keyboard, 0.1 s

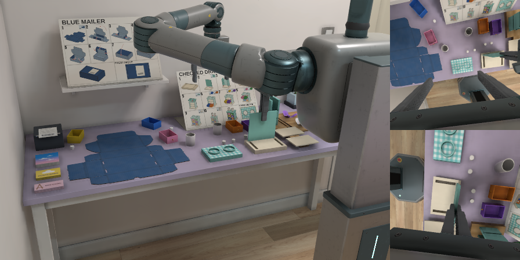R 316 634 1627, 0 100 0, -32 0 95, 5. L 70 423 1525, 0 100 0, 95 0 33, 128. Base. Camera 762, 1 39 92, 100 -1 0

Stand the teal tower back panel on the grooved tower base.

R> x5
